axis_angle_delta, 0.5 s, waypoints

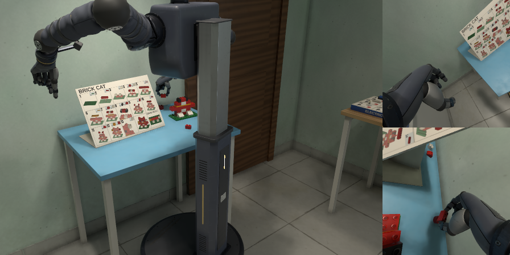R 478 -396 114, 14 -21 -97, 83 56 0, 15, tips 15 25 124, 15 66 125, 7 44 65, -9 41 58, -21 40 52. L 291 449 373, 0 0 -100, -94 34 0, 31, tips 15 -15 124, 15 -78 125, 6 -43 74, -10 -40 66, -21 -40 59. Base. Camera -778 1125 722, 52 -76 -39, -82 -57 -1

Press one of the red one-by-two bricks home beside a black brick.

right position: -5.1 -1.9 2.4; rotation: 0.00 0.00 -1.00 22.3; gripper: 0.1; thumb: 0.1 1.2 -0.2; index: 0.2 -1.1 -0.3; middle: 0.0 0.1 -0.2; ring: -0.1 0.1 -0.1; little: 0.0 0.2 -0.1
left position: 0.0 0.0 0.0; gripper: 3.1; thumb: 0.0 0.0 0.0; index: 0.0 0.0 0.0; middle: 0.0 0.0 0.0; ring: 0.0 0.0 0.0; little: 0.0 0.0 0.0
base: 0.0 0.0 0.0
